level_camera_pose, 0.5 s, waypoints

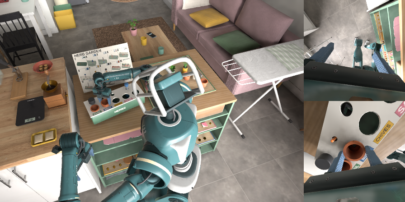R -333 1053 939, 0 100 0, 95 0 -31, 59. L -311 879 405, 0 100 0, 31 0 95, 110. Base. Camera 1174, -1 75 67, 100 2 0
R417763485500600500595500469059 L422720351500600500531500595110 B500500500

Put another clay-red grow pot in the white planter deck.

R417767485500600500595500469053
